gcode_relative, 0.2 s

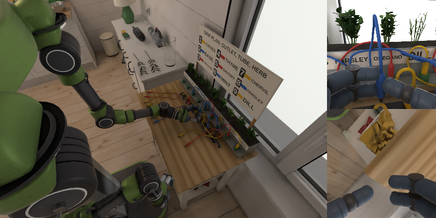R 271 -211 841, 44 22 -87, 52 73 45, 18, tips 0 -18 129, 12 17 130, -12 17 131. L 624 102 839, 98 -17 -5, -18 -98 -9, 3, tips 0 10 126, 12 -11 129, -12 -11 130. Base. Camera 243 -390 1608, 18 62 -77, 92 -38 -9

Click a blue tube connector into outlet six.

T2 G91 G1 X-1.4 Y0.9 Z-3.2 A-0.1 B-1.4 C0.0 S0.0
